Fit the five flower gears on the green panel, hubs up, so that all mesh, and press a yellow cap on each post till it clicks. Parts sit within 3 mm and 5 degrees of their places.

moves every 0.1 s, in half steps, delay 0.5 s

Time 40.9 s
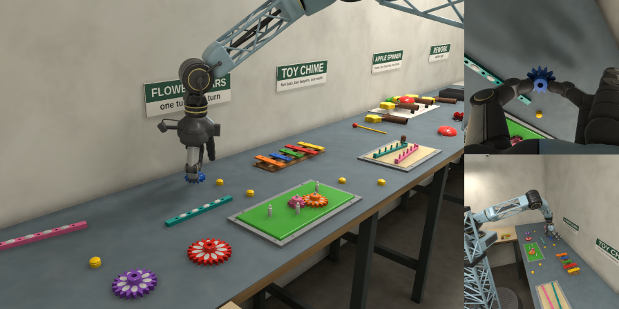C519 R476601502494600507503493600022t500474658i530617663m500520660r470616664e576468512

R571496462516466512500e527454488
R571496462514468506500
R571496462510466497500
R568498461507466487500
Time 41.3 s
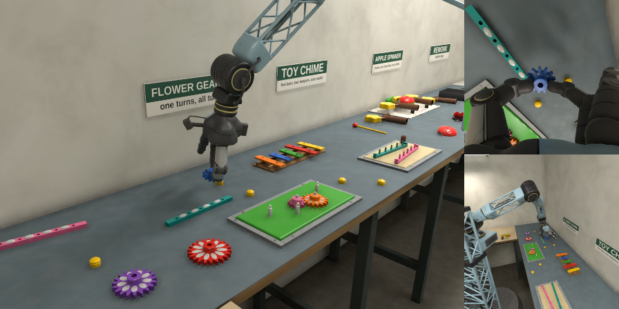C519 R492597494478597514479482596022t500474658i530617664m500520660r470615664e587449510

R567502464501466481500
R566504467499466478500
R565504465498466476500e497470472
R563504466496466475500
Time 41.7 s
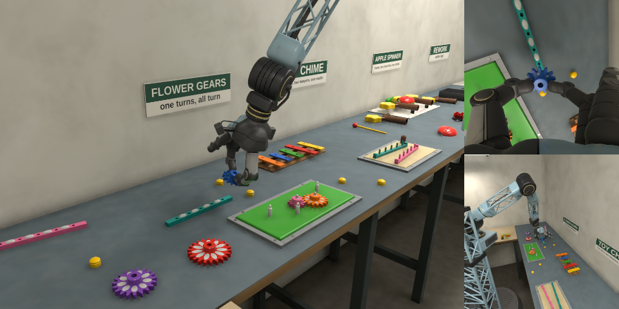C519 R504597488469593517462471588022t500474658i530617664m500520660r470611668e591442508

R565506465496466475500
R564506468495466478500
R567506464493464479500
R560508468492468481500
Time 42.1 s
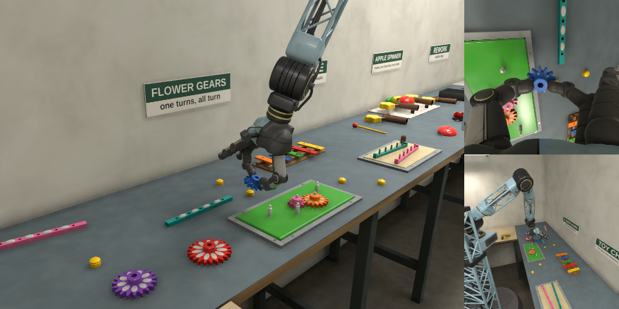C519 R518597480474596513439474575022t500474658i530617664m500520660r470611668e592435503

R548512475494476485500
R530514484497484490500
R513508491
hold
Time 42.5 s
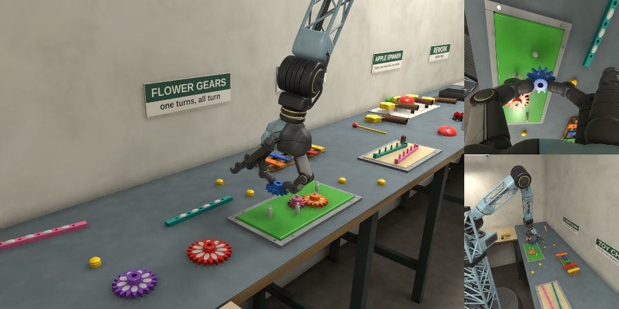C519 R531598473487599507420486558022t500474658i530617664m500520660r470611668e593431500

hold
hold
R498502501
R498504501500496500500
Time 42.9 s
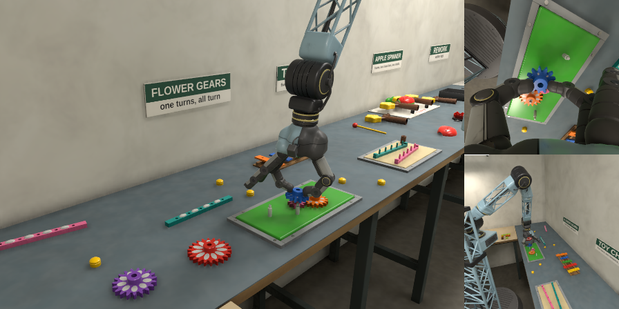C519 R542600468497600501409496542022t500474658i530617664m500520660r470611668e594432502

R498506501
R498510501500496500500
R500512500
R500512500
R500512500
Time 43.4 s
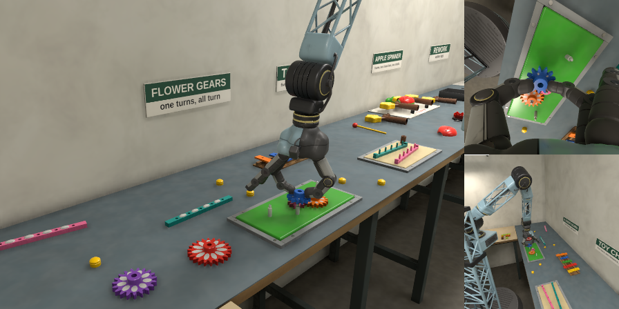C519 R542600467497600501409497542022t500474658i530617664m500520660r470611668e594433502

R500512500
R500512500
R500512500
R500512500
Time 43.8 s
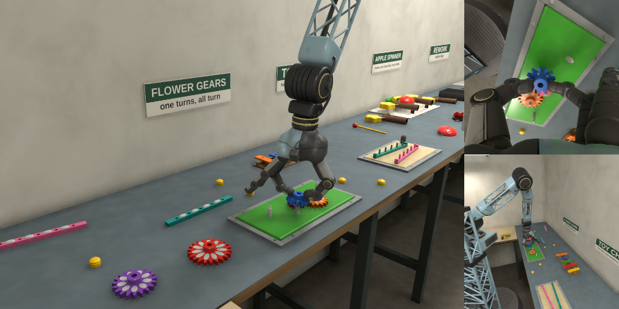C519 R541602468497600501408497540022t500474658i530617664m500520660r470611668e592434503

R500512500
R502512499
R502512499
R499512498e495514507
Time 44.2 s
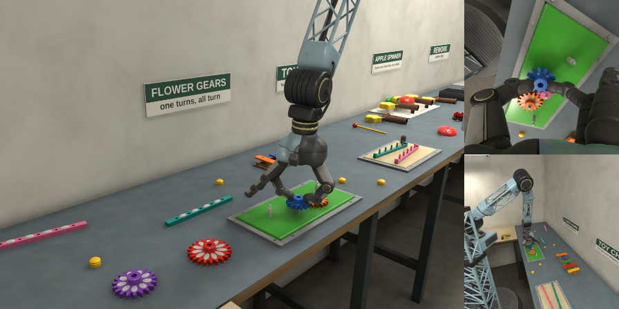C519 R541605468497600501408497540022t500474658i530617664m500520660r470611668e591436503

R500512500
R500512500
R500510500
R499506498
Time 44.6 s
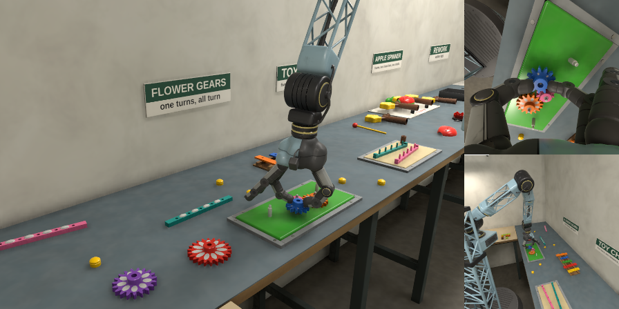C519 R541607468497600501408497540022t500475658i530617664m500520660r470611668e589438504

hold
hold
Rt500501499m500498500
R500498500t500501500m500499500
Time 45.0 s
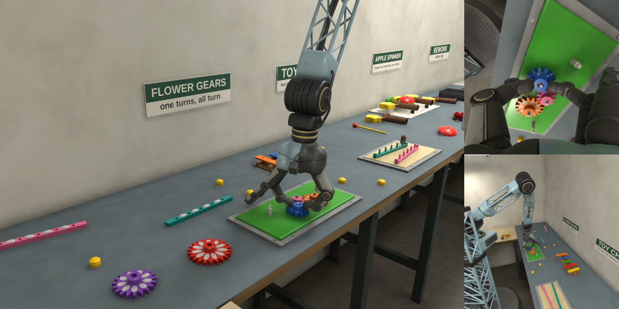C519 R541610468497600501408497540022t500475658i530617664m500520660r470611668e588441505

R500496500t500499500m500501500
hold
R500496500t500498500m500501499
R500492500t500498500m500501499
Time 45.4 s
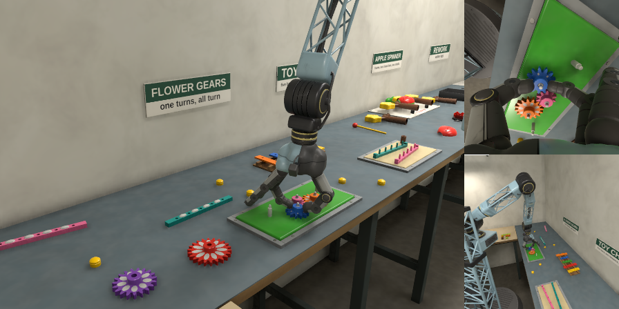C519 R541610468497600501408497540022t500475658i530617664m500520660r470611668e588441505

R500470500t500495500m500504500
R498448496501502502500i500504497m500506500r500506496
R480444484503514505500t500497500i500506495r500510493
R460456467504526512500t500499500i500506495r500510492
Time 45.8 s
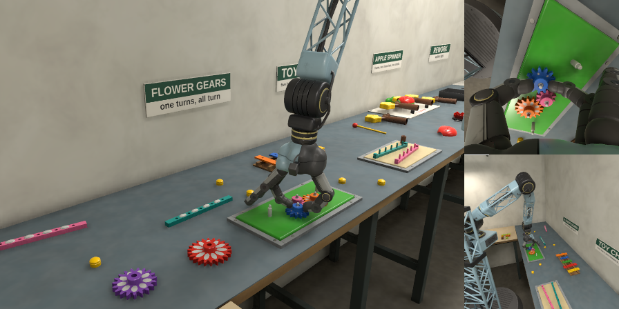C519 R541610468497600501408497540024t500474658i530617664m500521661r470611668e588441505

R445476457504534516500i500505495m500502500r500508494e471482463
R444488455503536519500i500503497e467498472
R444496455500536521500i500503497r500503497e468512487
R442496456498534522500e473520496
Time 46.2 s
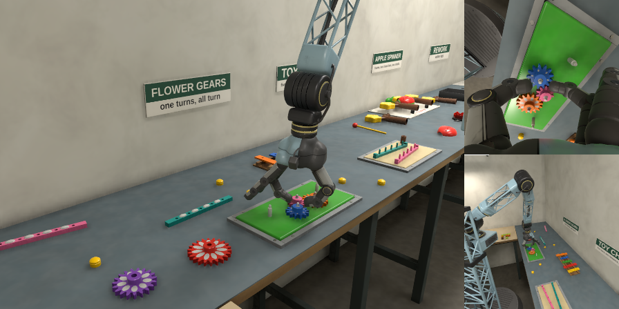C519 R541605468496600501409496540031t500470657i530617664m500525660r470612667e591436503

R444496455498534522500r500502498e478530510
R445496457495534521500i500505496e479540516
R444500455492536515500r500503497e474540511
R442502459490536507500i500503497r500505496e467536502
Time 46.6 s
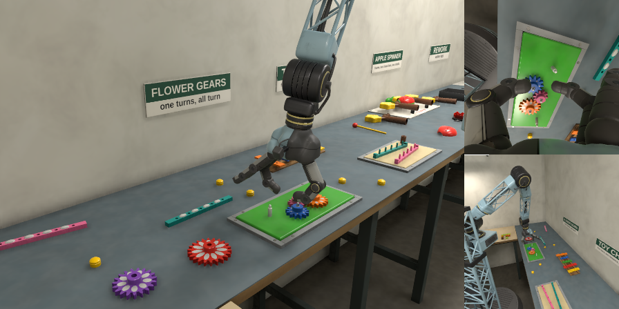C519 R532598460488599506420487558036t500469657i530621661m500528660r470623658e587431496

R441504457487534498500
R439504458488534490500r500503497
R438504456488534486500
R440504455489534483500e451540481
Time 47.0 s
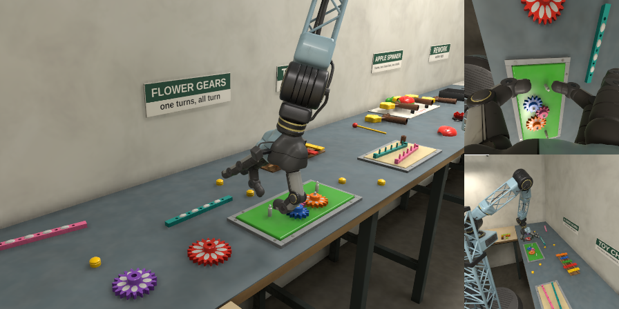C519 R519598450475596509441478578036t500469657i530623658m500528660r470621660e580438497

R441504457491536482500e453548484
R440508460492536481500
R441522457495534482500
R450536461496528484500
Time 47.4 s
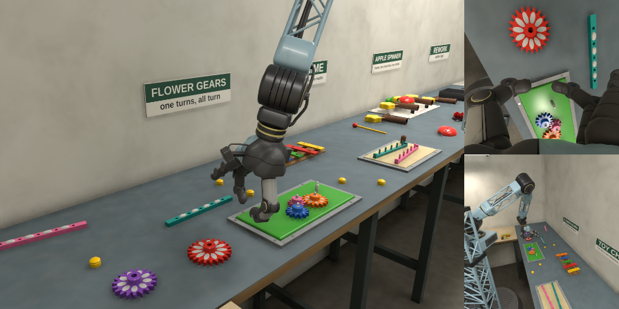C519 R508598443478597507459484590036t500469657i530625657m500528660r470625657e574443494

R467548477499518489500
R485546490
R497530499500502500500
hold
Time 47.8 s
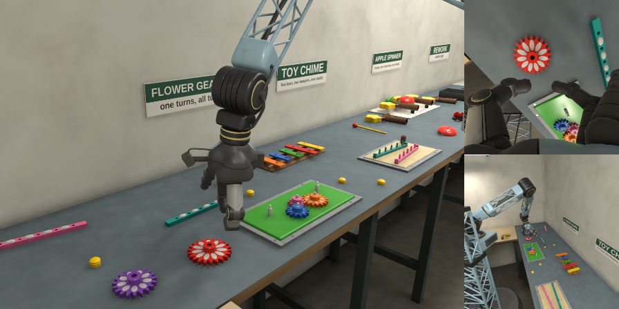C519 R497599434491600504482494598036t500469657i530625656m500528660r470624657e564451490

R500500500
hold
hold
R501504502
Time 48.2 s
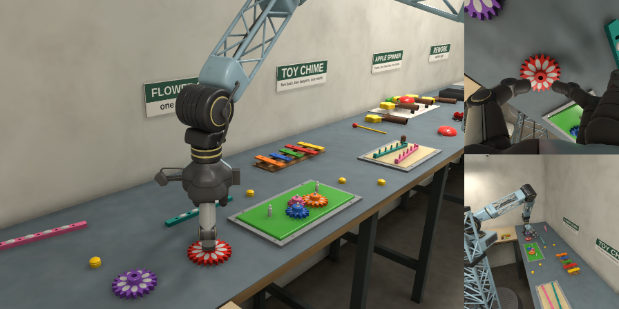C519 R490609429501600504495496600036t500469657i530625656m500528660r470624657e554464486

R502512504
R503520501
R503524501t500502500m500498500
R502520499t500505500m500495500
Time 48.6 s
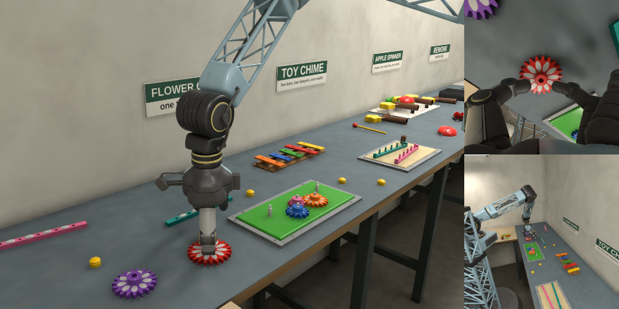C519 R489609429500600503495497600036t500469657i530625656m500528660r470624657e554464486

R500512500
Rm500495500
Rt500503501m500495500
Rm500495500
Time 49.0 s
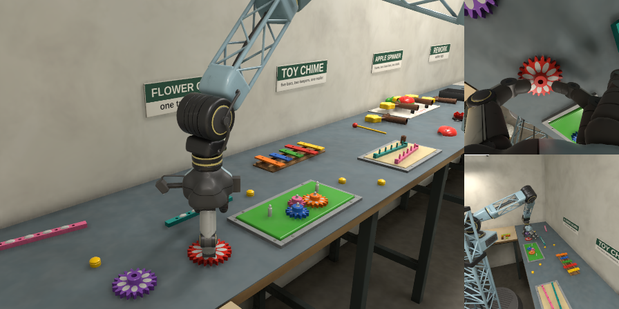C519 R490611429500600503495497600036t500469657i530625656m500528660r470624657e553465486

Rt500503500m500495500
Rt500499500i500499501m500498499r500499501
Rt500500499i500494505m500498498r500494505
Ri500493506r500493506
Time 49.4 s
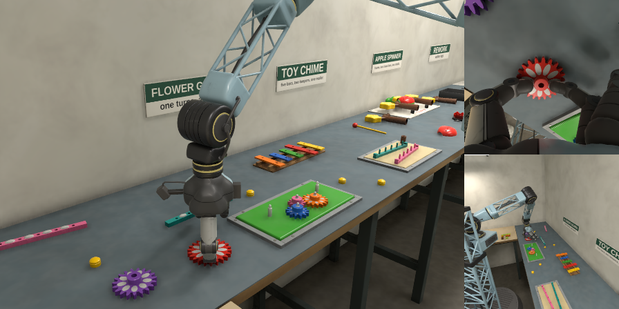C519 R490614429500600503495497600027t500473657i530625656m500523660r470624657e552467485

R500502500t500502500i500493506m500496499r500492506
Rt500502500i500492506r500492506
R500488500
R500464500i500495503r500495503
R507438510500500504500i500497502r500497502
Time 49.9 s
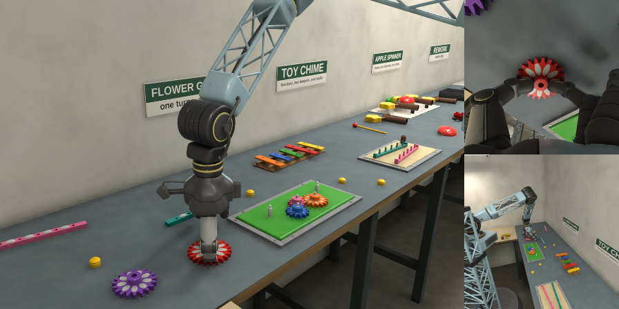C519 R490614429500600503495497600023t500474657i530622659m500520660r470621660e552467486

R524424524502502508500
R545434546502502512500
R563458562502504517500
R574482574502504517500
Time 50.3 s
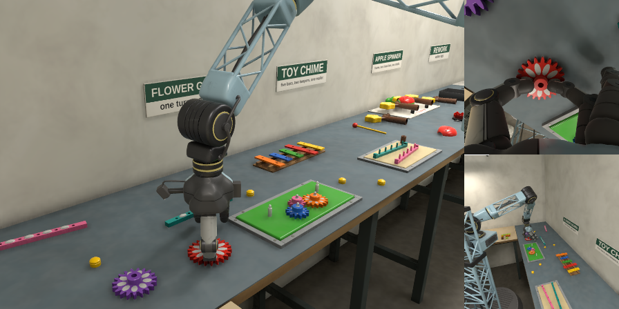C519 R490613429500600503495497600022t500474658i530613666m500520660r470613666e552466486

R577494577503504514500e567446532
R577498577503504505500
R575500578500506491500
R571502578497506481500
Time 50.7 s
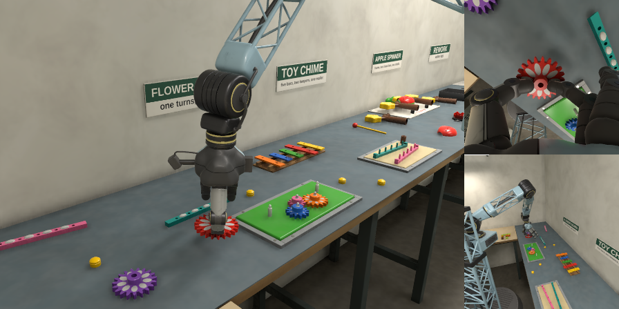C519 R497599437492600505497495600022t500474658i530611667m500520660r470611668e565449490

R563502571496504480500
R551504557495502482500
R536510537496502488500
R520512521498502492500
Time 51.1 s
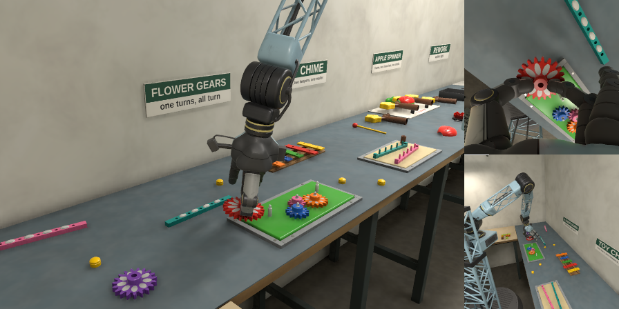C519 R511598450486599507500493600022t500474658i530611667m500520660r470611668e575442494

hold
hold
hold
hold
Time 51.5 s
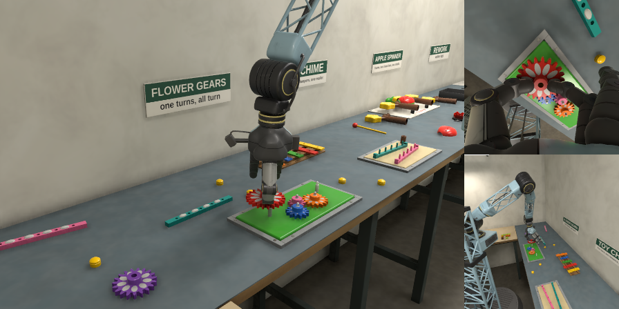C519 R522599463498600504502496600022t500474658i530611667m500520660r470611668e585441503

R500502500
R501504497
R503508496
R501510497
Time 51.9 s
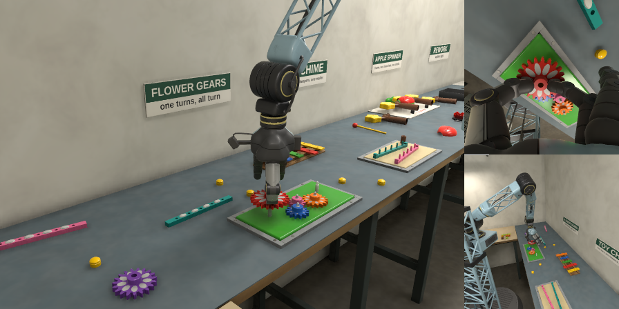C519 R524600465500600503503497600022t500474658i530611667m500520660r470611668e586442505

R502512499
R500512500
R502512499500502500500
R500512500
R500512500
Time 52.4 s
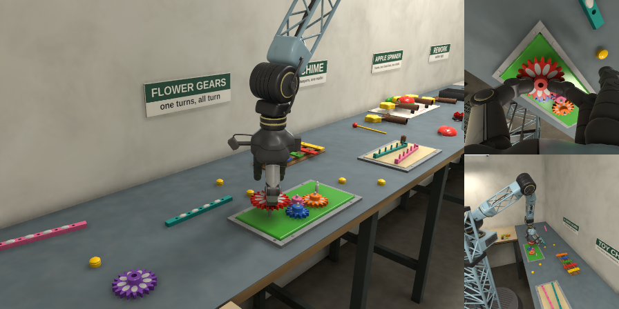C519 R524601465500600503503497600022t500474658i530611667m500520660r470611668e585443505

R500512500
R500510500e496512505
R500510500e498510505
R500512500e495512503
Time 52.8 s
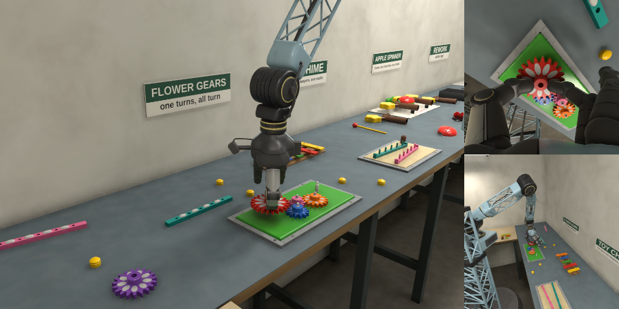C519 R524603465500600503503497600022t500474658i530611667m500520660r470611668e584444505

R501512497e494510501
R499512498
R500512500
R500512500
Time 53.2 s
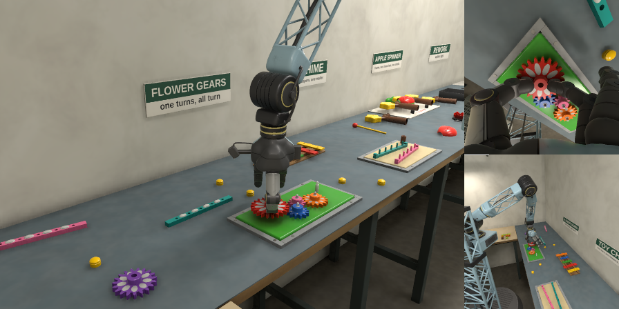C519 R524606465500600503503497600022t500474658i530611667m500520660r470611668e583446505

R500510500
hold
hold
hold
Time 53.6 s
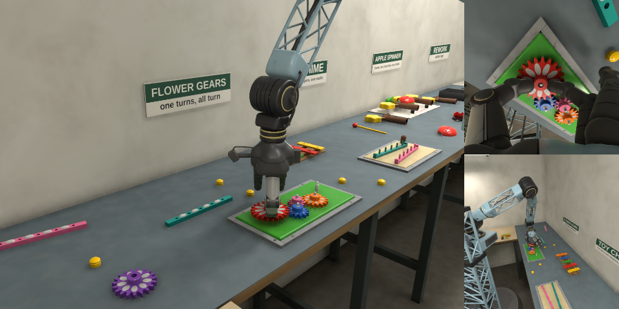C519 R524608464500600503504497600022t500474658i530611667m500519660r470611668e582449506

Rm500498499
R500498500t500501500m500499500
R500496500t500499500m500501500
hold
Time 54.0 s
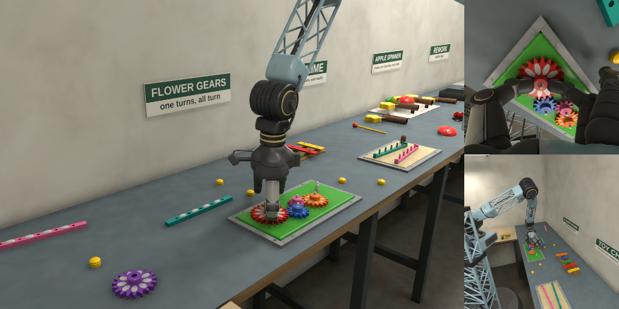C519 R524610465500600503503497600022t500474658i530611667m500519660r470611668e581450506

R500496500t500498500m500501500
R500492500m500501500
R500470500t500495500m500504500
R495448496501498502500i500506496m500507500r500506496
R471444472504494512500t500497500i500510493m500506499r500510493
R445458443506490520500t500499500i500510492r500511492
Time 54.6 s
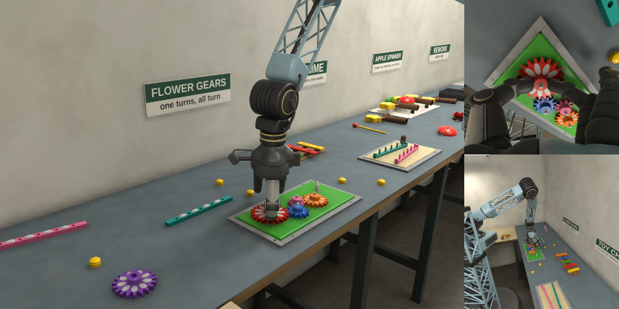C519 R524610465500600503504497600024t500473658i530611667m500521661r470611668e581450506

R422478422507486526500i500507494r500508494e452480444
R415490418509484529500i500504496r500504496e445496448
R415498418506484533500r500502498e445512457
R414500416506484533500t500501500i500502499r500503497e448524467
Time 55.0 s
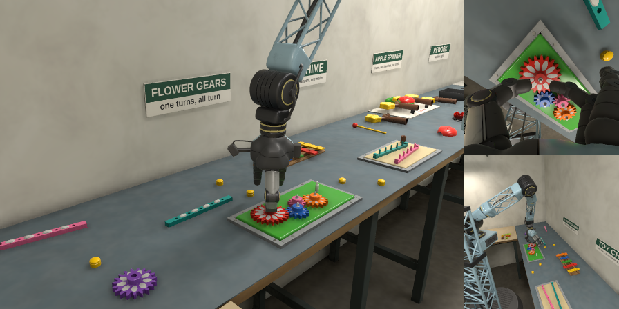C519 R524603464499600504503496600033t500470658i530614665m500526661r470614666e584445505

R413500417502484526500e448532471
R411498418502482517500e445532466
R409500419501482506500r500505496e441528452
R409500419500484496500e440530448
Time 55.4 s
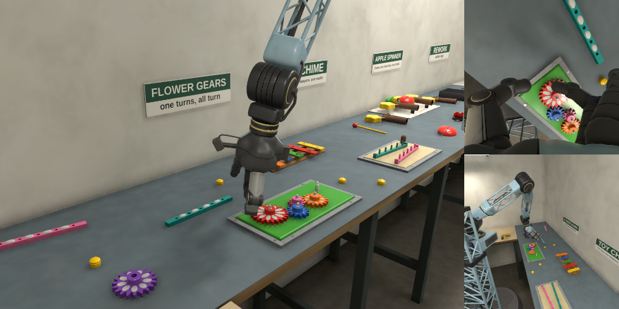C519 R508599450481598508494491599036t500469658i530623658m500528660r470621660e576441495

R415500425500486487500r500502498e445554470
R420500431499488480500e449570482
R421502433499486473500e443578474
R413502426500484470500e433584452
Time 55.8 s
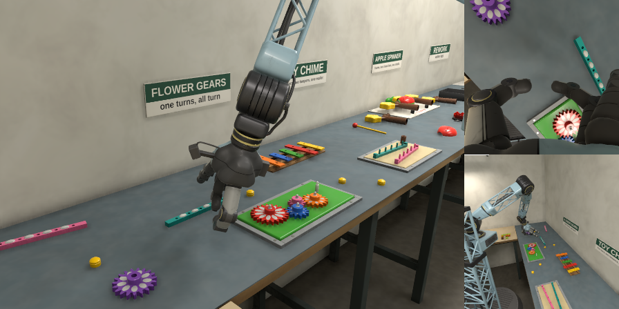C519 R491598433466594507484487598035t500470658i530625657m500528660r470622660e565445488

R415512421501484468500
R424530430501486472500
R444542451500490479500
R471548475502496490500
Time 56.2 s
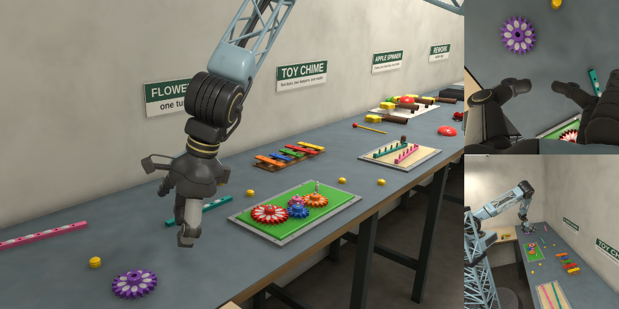C519 R474599419475597504474490596035t500470658i530625657m500528660r470625657e554455481

R490540494
R500522500501500502500
hold
hold
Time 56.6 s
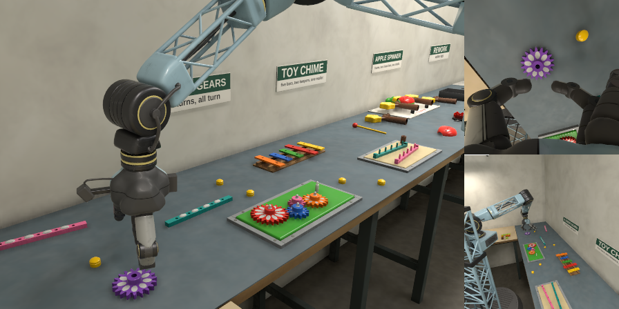C519 R458602404496600503463496593035t500470658i530625657m500528660r470625657e540474469

hold
R501506502
R502512504
R502522504
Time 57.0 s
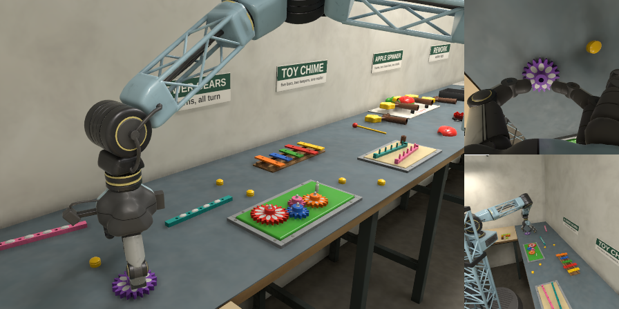C519 R456609402499600503462497592035t500470658i530625657m500528660r470625657e536483463

R501528502t500502500m500498500
R500524500t500505500m500495500
R498512501
Rm500495500
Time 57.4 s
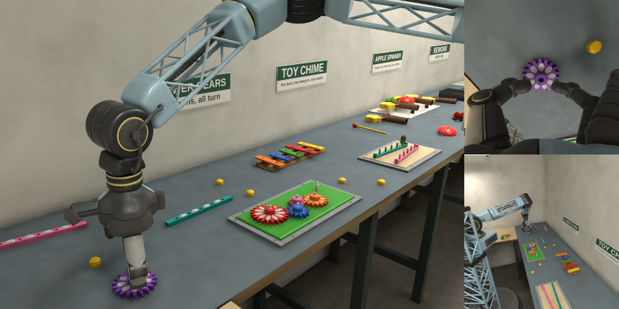C519 R456610402499600503462497592035t500470658i530625657m500528660r470625657e536483463

R500504500t500503500m500495500
Rt500498500m500495500
Rm500499500
Rt500499500i500497503m500498498r500497503
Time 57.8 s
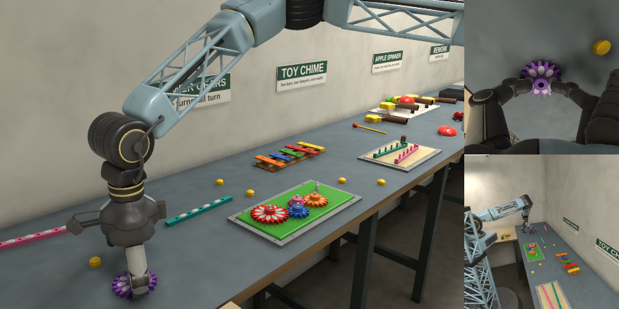C519 R456614403499600503462497592030t500472657i530625657m500525660r470625657e535486463

R500502500i500494505r500493505
Rt500502501m500497499r500493506
Rt500501501i500495504r500494505
Ri500495504r500493505
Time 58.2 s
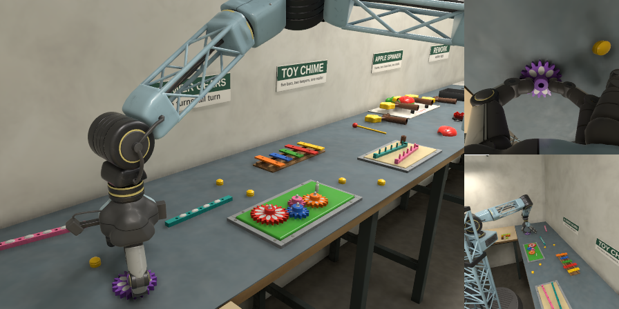C519 R456614403499600503462497592024t500474657i530625657m500521660r470625657e535486463

R500486500i500494504r500495503
R500458500t500501500r500497502
R513432511500498504500t500502500i500497502m500497499r500498501
R535420531500496513500i500498502
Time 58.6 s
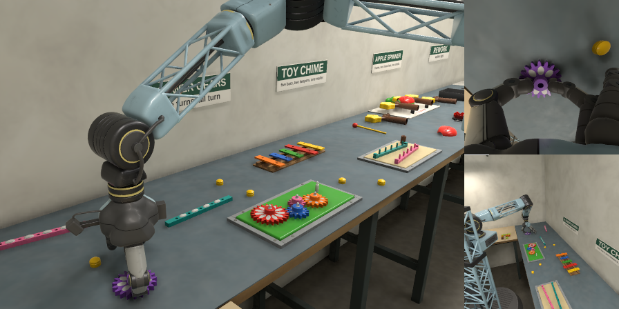C519 R456614403499600503462497592024t500474657i530619662m500521660r470618662e535486463

R561434556501494522500
R577458572500494530500
R586484576501492531500i500500499
R586494576503492530500e571418553
